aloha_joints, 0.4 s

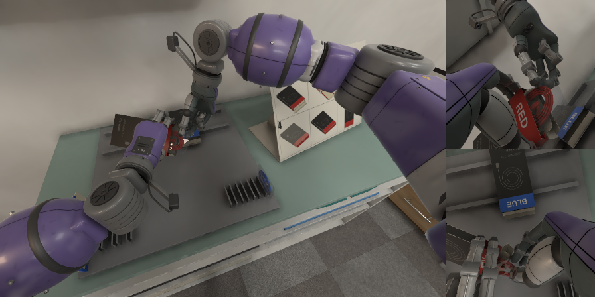R joints 110 35 -80 88 95 -83 97, 517 -39 163, -45 64 -63, 55 -36 -76, 6, tips 16 35 124, 24 56 125, 7 57 125, -11 43 56. L joints 72 40 -74 127 -23 -63 63, 527 19 149, 72 -9 -69, -60 41 -68, 82, tips 15 2 125, 24 -94 126, 6 -95 126, -10 -43 56. Torso joints 411. Base. Head -19 49. Camera 167 -25 488, 62 -21 -76, -32 -95 0
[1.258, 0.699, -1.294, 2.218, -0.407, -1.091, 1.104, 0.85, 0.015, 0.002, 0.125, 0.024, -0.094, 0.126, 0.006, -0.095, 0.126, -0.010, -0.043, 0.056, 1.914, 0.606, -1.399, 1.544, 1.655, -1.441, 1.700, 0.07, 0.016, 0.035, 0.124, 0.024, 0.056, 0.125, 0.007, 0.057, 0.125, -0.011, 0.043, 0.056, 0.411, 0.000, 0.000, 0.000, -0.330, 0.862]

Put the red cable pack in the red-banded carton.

[1.258, 0.699, -1.294, 2.218, -0.407, -1.091, 1.104, 0.70, 0.016, -0.015, 0.126, 0.023, -0.084, 0.127, 0.006, -0.089, 0.126, -0.010, -0.043, 0.055, 1.913, 0.606, -1.399, 1.544, 1.655, -1.440, 1.700, 0.18, 0.016, 0.029, 0.124, 0.023, 0.064, 0.125, 0.007, 0.063, 0.125, -0.011, 0.042, 0.058, 0.411, 0.000, 0.000, 0.000, -0.330, 0.861]
